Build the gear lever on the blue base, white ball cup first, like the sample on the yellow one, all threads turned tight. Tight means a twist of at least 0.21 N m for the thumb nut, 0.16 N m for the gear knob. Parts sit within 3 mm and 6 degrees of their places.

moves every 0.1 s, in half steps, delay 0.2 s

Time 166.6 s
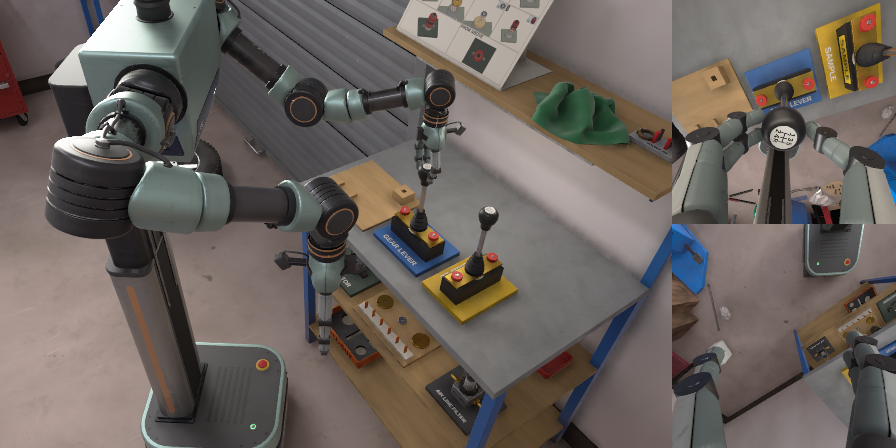C542 R503692407500600500503500600126t500425646i512574647m488574647e436600377 L566719543500600501510501401041t500530645i512472647m488472647e489676554

L496498505500608500500t500480494i500516496m500515496
L496498505500608500500
L496498505500606500500
L496498505500606500500
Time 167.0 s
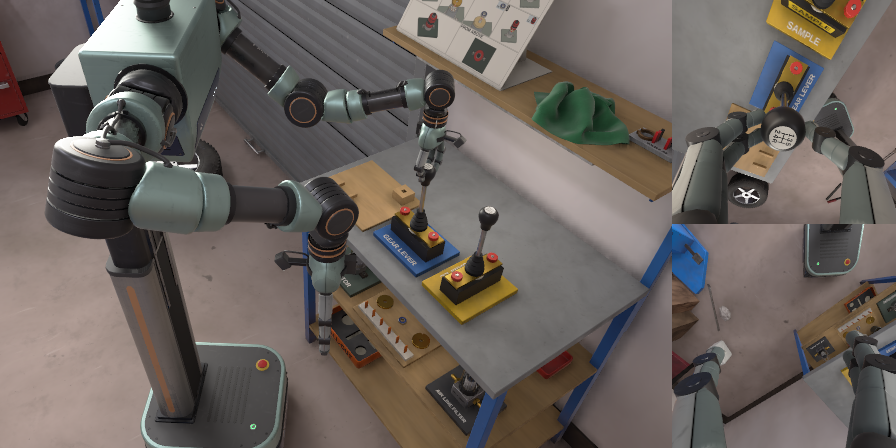C542 R503692407500600500503500600126t500425646i512574647m488574647e436600377 L566719543500600501437501422039t500528645i512473646m488473646e488676554

L496498505500608500500
L497498503499606502500
L497498503499606502500
L497498503500608500500
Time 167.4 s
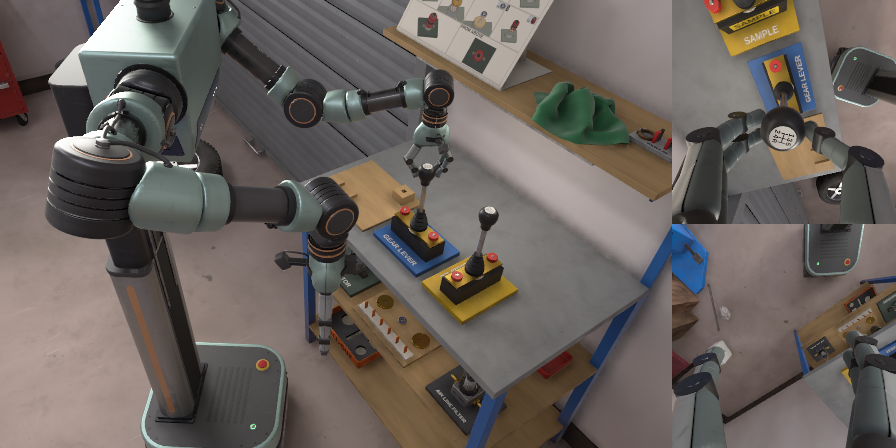C542 R503692407500600500503500600126t500425646i512574647m488574647e436600377 L566719543500600501402501479039t500528645i512473646m488473646e488677554

L497498503500608500500
L497498503500608500500
L499498504500608500500
L499498504500608500500
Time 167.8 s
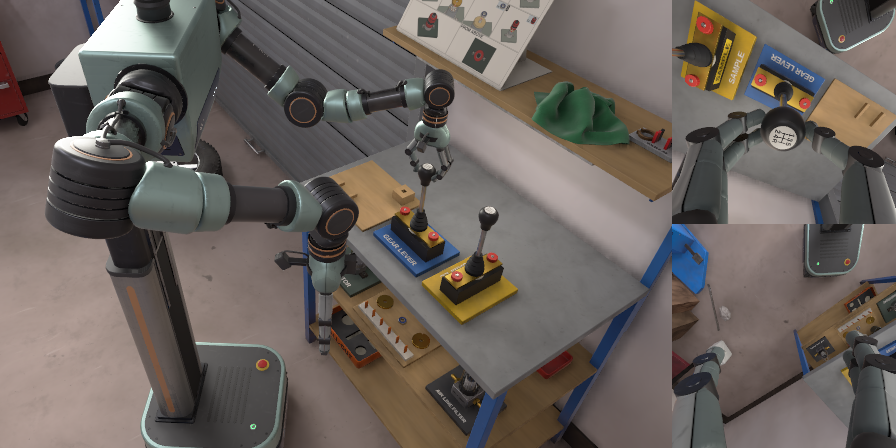C542 R503692407500600500503500600126t500425646i512574647m488574647e436600377 L566719543500600500415500553039t500528645i512473646m488473646e488677554

L497498503500606500500
L497498503500606500500
L499498502500606500500
L499498502500606500500
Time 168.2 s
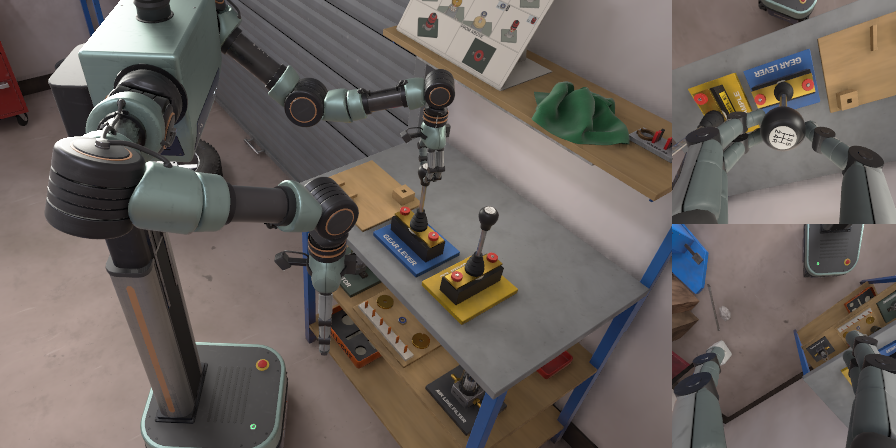C542 R503692407500600500503500600126t500425646i512574647m488574647e436600377 L566719543500600500487500599039t500528645i512473646m488473646e488676554

L499498502500608500500
L499498502500608500500
L499498502500606500500
L496498502500604500500
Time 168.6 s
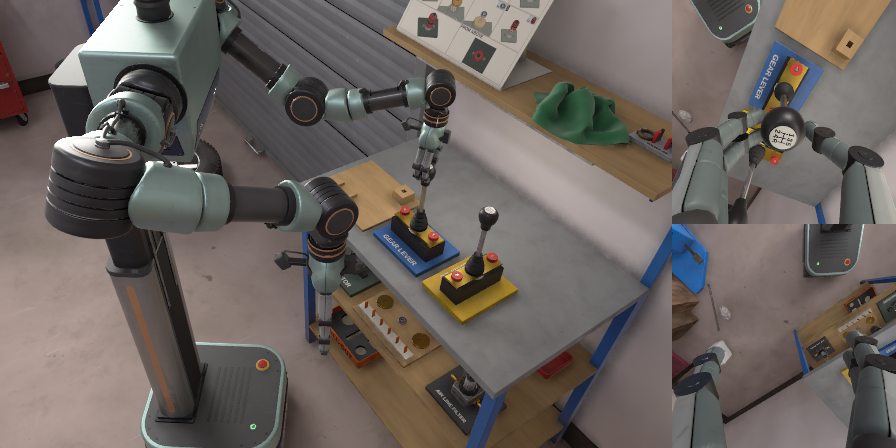C542 R503692407500600500503500600126t500425646i512574647m488574647e436600377 L566719543500600499552501585039t500528645i512473646m488473646e489676554

L496498502500594500500
L497498500500576500500
L497498500500546500500
hold
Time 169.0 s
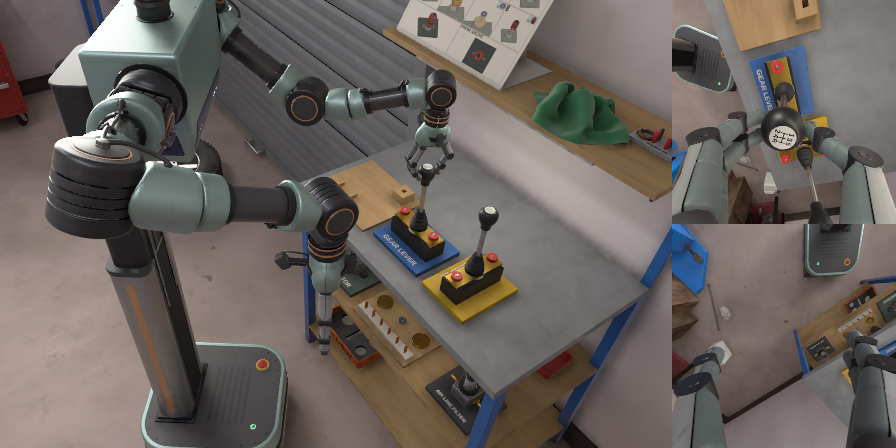C542 R503692407500600500503500600126t500425646i512574647m488574647e436600377 L566719543499600500598501521039t500528645i512473646m488473646e489676554

L497498503
hold
Lt500485496i500512497m500511497
L497498503498498499500t500495499i500504499m500504499
L497498503498494499500t500501500i500499500m500499500
L497498503500488500500t500502500i500498500m500498500
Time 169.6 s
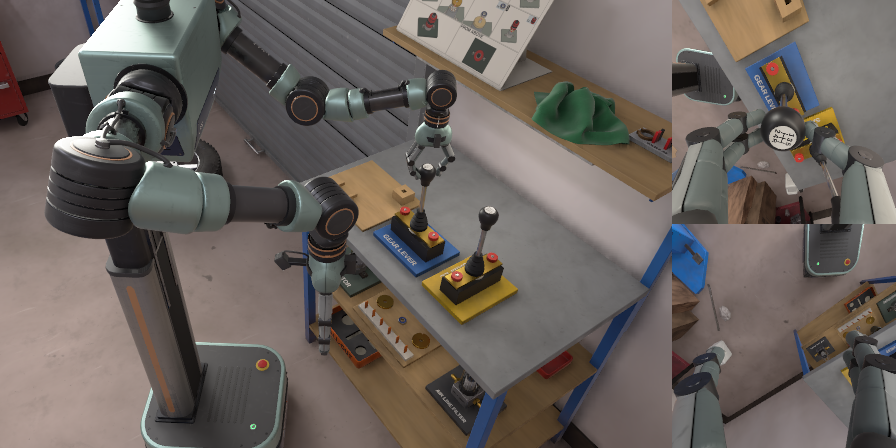C542 R503692407500600500503500600126t500425646i512574647m488574647e436600377 L567719543499600500600501508039t500528645i512473646m488473646e489675554

L497498503500480500500t500503500i500497500m500497500
L497498503500458500500t500504500i500496500m500496500
L497498503500434500500t500504500i500495500m500496500
L497498503500414500500
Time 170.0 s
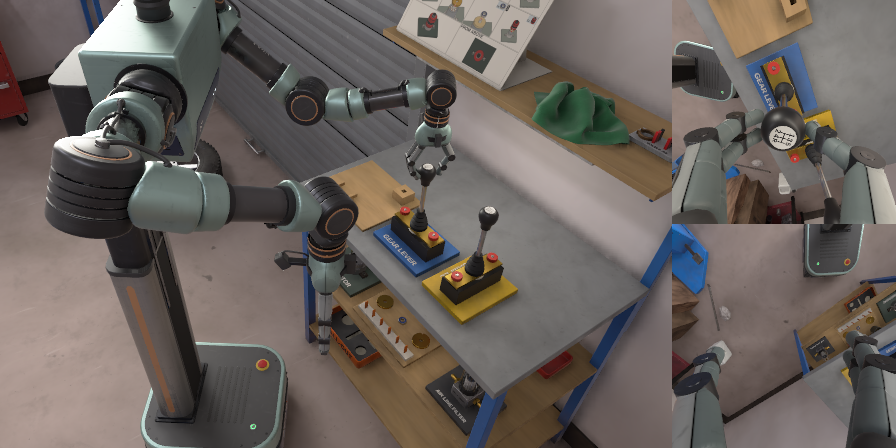C542 R503692407500600500503500600126t500425646i512574647m488574647e436600377 L567719543499600500599501517044t500531645i512471646m488470646e489675554

L496498505500402500500i500498500
L496498505500396500500
L496498505500396500500
L496498502500396500500
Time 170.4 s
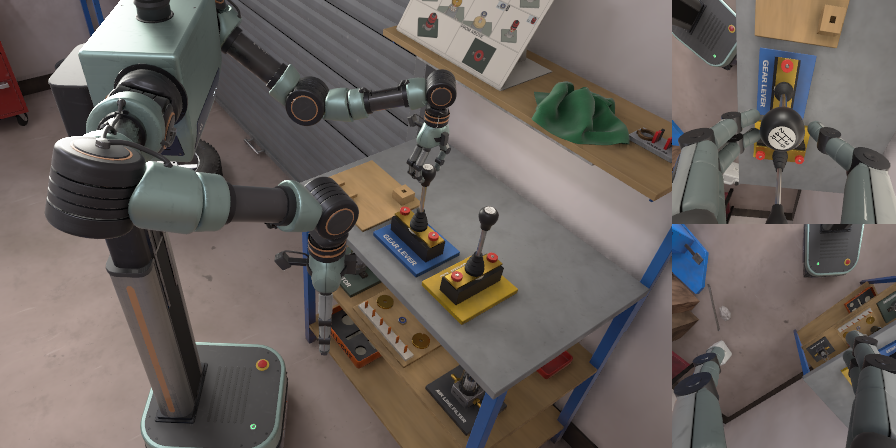C542 R503692407500600500503500600126t500425646i512574647m488574647e436600377 L567719543499600500573501569051t500535645i512466646m488467646e489676554

L496498502500394500500
L496498502500396500500
L495498503500396500500
L495498503500396500500
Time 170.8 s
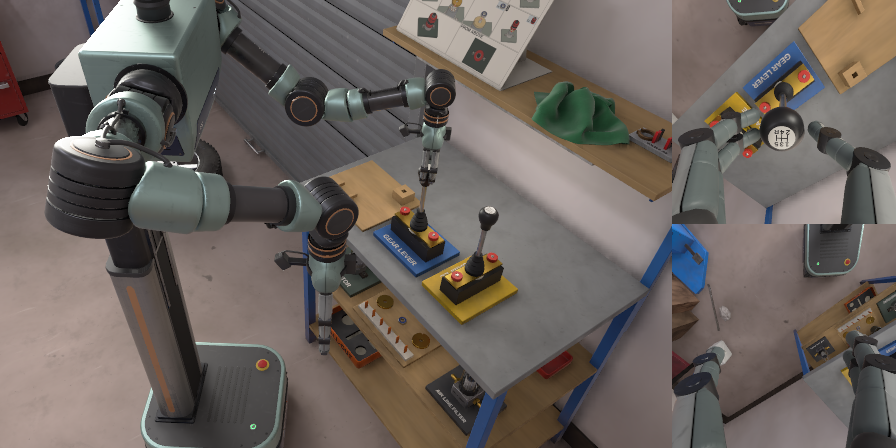C542 R503692407500600500503500600126t500425646i512574647m488574647e436600377 L566719543500600500505500600051t500535645i512466646m488467646e489676554

L496498502500394500500
L496498502500396500500
L496498502500396500500
L496498502500394500500
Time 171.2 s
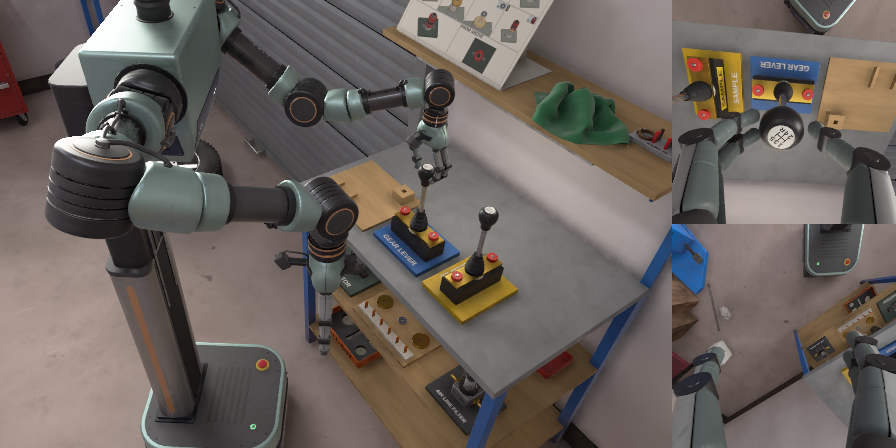C542 R503692407500600500503500600126t500425646i512574647m488574647e436600377 L566719543500600500435500576051t500535645i512466646m488467646e488676554

L496498502500394500500
L496498502500398500500
L497498500500396500500
L497498500501394498500
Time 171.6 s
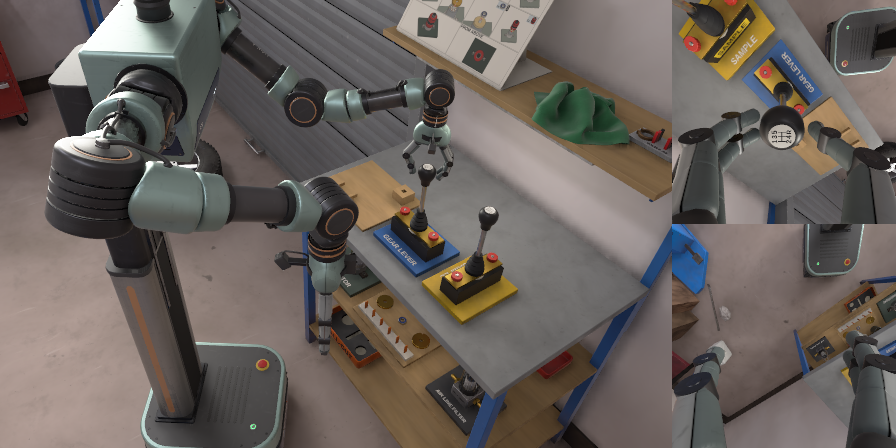C542 R503692407500600500503500600126t500425646i512574647m488574647e436600377 L566719543500600500400500510051t500535645i512466646m488467646e488677554

L499498502501396498500
L497500500498396499500
L499498502498396499500
L497498503500396500500
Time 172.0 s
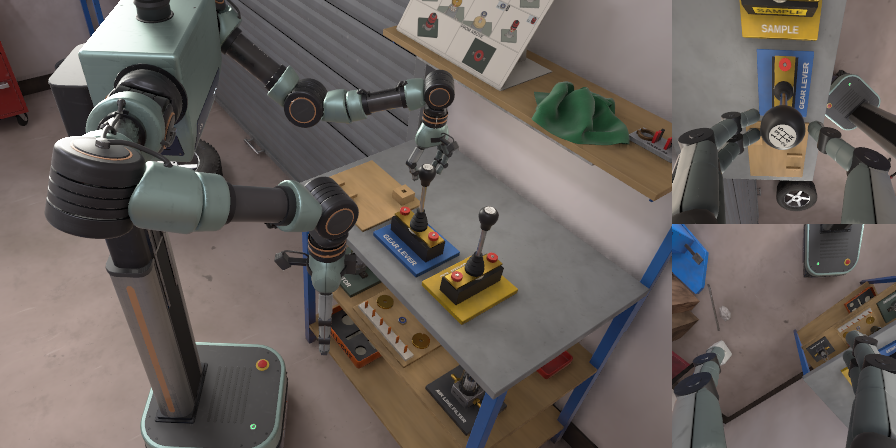C542 R503692407500600500503500600126t500425646i512574647m488574647e436600377 L566719543500600501421500438051t500535645i512466646m488467646e488676554

L497498503500398500500
L499498502500394500500
L499498502500398500500
L499498502500410500500
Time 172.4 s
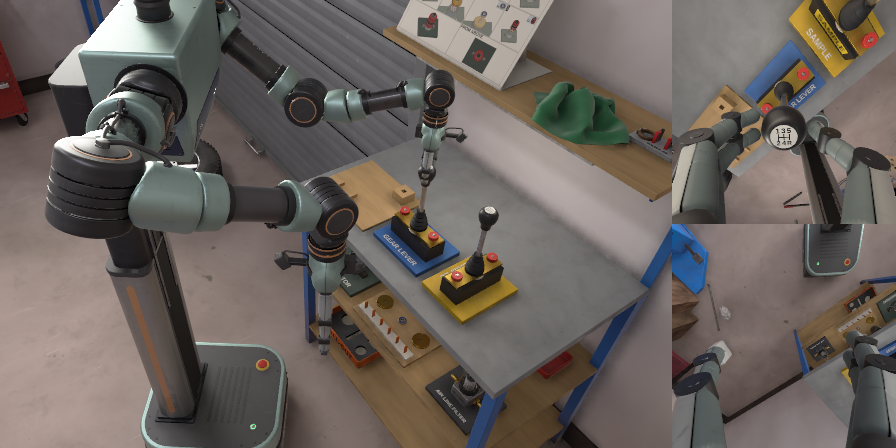C542 R503692407500600500503500600126t500425646i512574647m488574647e436600377 L566719543500600500485500401051t500535645i512466646m488467646e488676554

L497498503500426500500
L497498503500454500500
hold
hold
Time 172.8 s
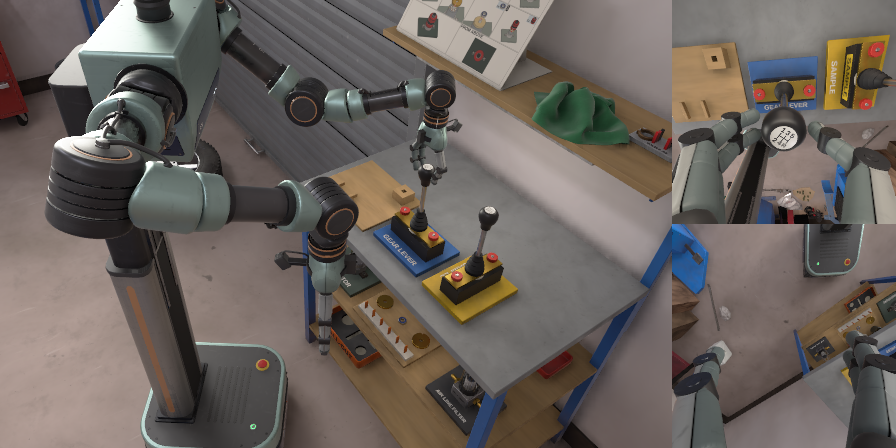C542 R503692407500600500503500600126t500425646i512574647m488574647e436600377 L566719543499600500549501413051t500535645i512466646m488467646e489676554

hold
L497498500500502500500t500495500i500505500m500504500
L497498500500506500500
L497498503500510500500m500504500
L497496503498514499500t500495500i500505500m500504500
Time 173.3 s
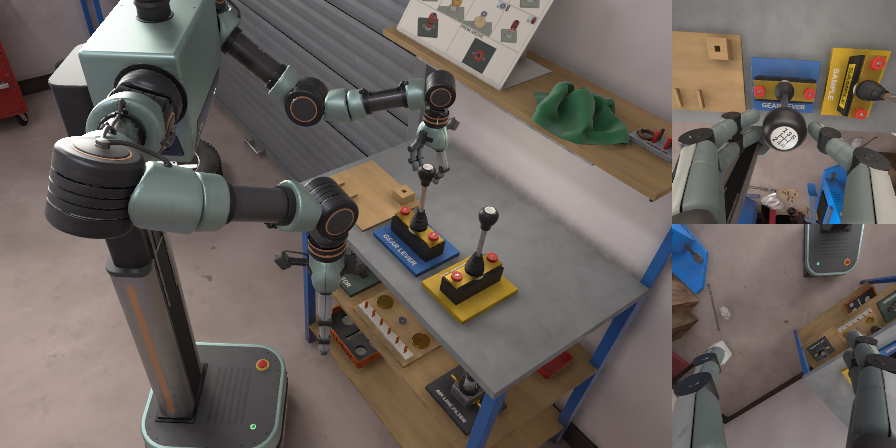C542 R503692407500600500503500600126t500425646i512574647m488574647e436600377 L566719543499600500555501416050t500534645i512467646m488467646e489676554

L497498503498530499500t500495500i500505500m500504500
L496498502500550500500t500501500i500505500m500504500
L495498503500572500500t500497499i500502499m500501500
L495500503500592500500t500489497i500507498m500506499
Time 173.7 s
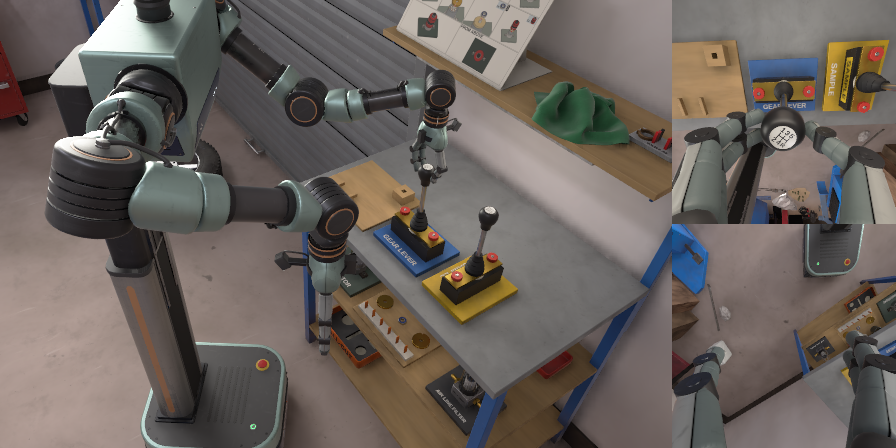C542 R503692407500600500503500600126t500425646i512574647m488574647e436600377 L566719542500600500543500410041t500529646i512472647m488472646e489676554

L495500503500602500500t500480494i500512496m500511497
L496498502500604500500t500479493i500515496m500514496
L496498505500604500500i500516496m500515496
L496498505500604500500
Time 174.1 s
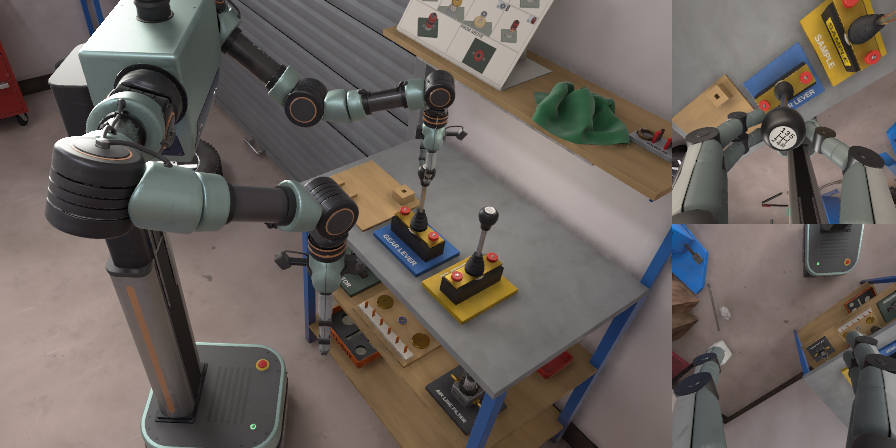C542 R503692407500600500503500600126t500425646i512574647m488574647e436600377 L566719543500600500483500401039t500528645i512472646m488473646e488676554

L496498505498604499500t500481494
L497498503498602499500
L497498503500602500500
L497498503500606500500
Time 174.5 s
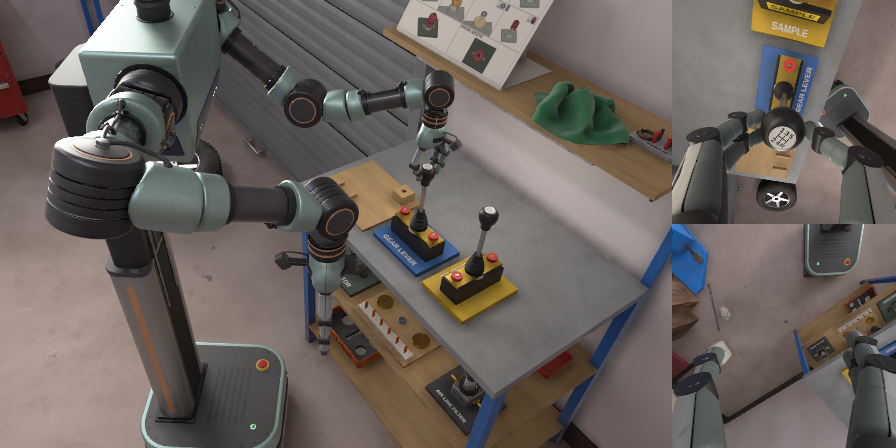C542 R503692407500600500503500600126t500425646i512574647m488574647e436600377 L566719543500600501426500433038t500528645i512473646m488473646e488677554

L497498503500604500500
L498498506500604500500
L499498504500602500500
L499498504500602500500
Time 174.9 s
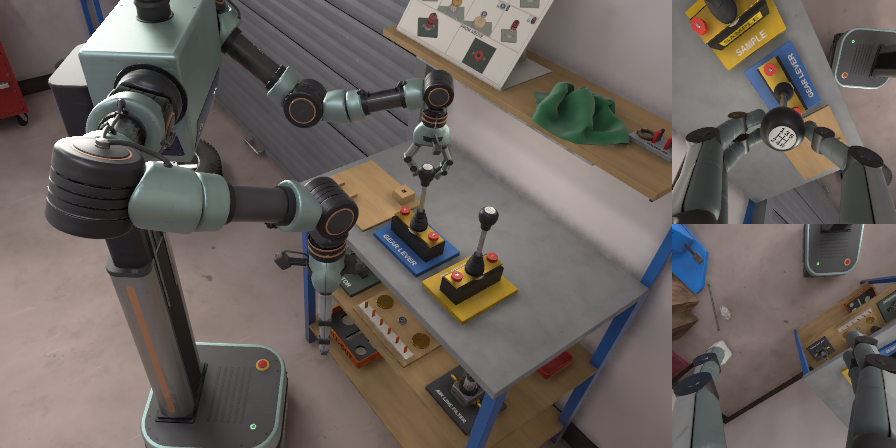C542 R503692407500600500503500600126t500425646i512574647m488574647e436600377 L566719543501600500401501511038t500528645i512473646m488473646e488677554

L497498503500604500500
L497498503500604500500
L497498503500604500500
L499498502500602500500
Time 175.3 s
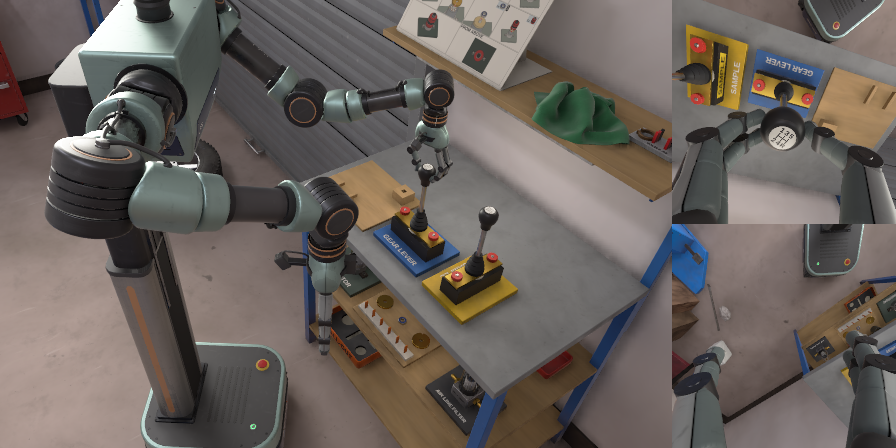C542 R503692407500600500503500600126t500425646i512574647m488574647e436600377 L566719543500600500434501575038t500528645i512473646m488473646e488677554

L499498502502604501500
L497498503500602500500
L497498503500604500500
L497498503500602500500
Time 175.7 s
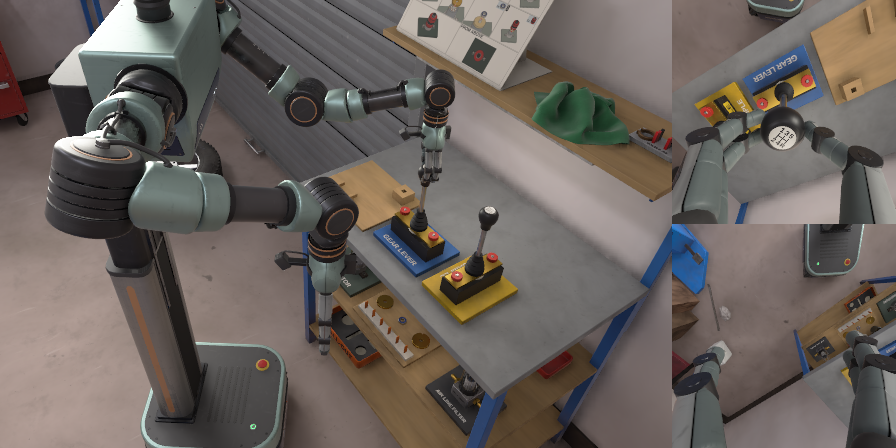C542 R503692407500600500503500600126t500425646i512574647m488574647e436600377 L566719543500600499494501600038t500528645i512473646m488473646e489676554

L499498502500594500500
L499498502501574498500
L497498503501544498500
L497498503500518500500
